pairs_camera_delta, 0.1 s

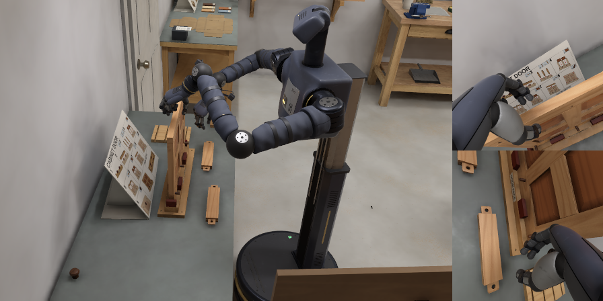R -97 -125 2127, 0 65 76, -69 55 -47, 25, tips 15 27 125, 24 67 126, 7 67 125, -10 40 66, -22 39 59. L -193 -150 1739, -3 70 71, 100 5 -1, 42, tips 15 -18 125, 24 -75 126, 6 -76 125, -10 -40 66, -22 -39 59. Base. Camera 1268, 5 -82 -56

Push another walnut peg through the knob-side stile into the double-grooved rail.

R: position x=+5 y=-17 z=+37 rotation rx=-2.0 ry=+7.1 rz=+4.5 grip=+1 thumb thumb_x=+0 thumb_y=+0 thumb_z=+0 middle middle_x=+0 middle_y=+1 middle_z=+0 ring ring_x=+0 ring_y=+0 ring_z=+0 little little_x=+1 little_y=+1 little_z=-1 | L: position x=-7 y=-1 z=+8 rotation rx=-0.8 ry=-1.1 rz=+0.6 grip=-1 thumb thumb_x=+0 thumb_y=+0 thumb_z=+0 index index_x=+0 index_y=+0 index_z=+0 ring ring_x=+0 ring_y=+0 ring_z=+0 little little_x=+1 little_y=+0 little_z=-1 | base forward=+0 left=+0 turn_left=+0.0
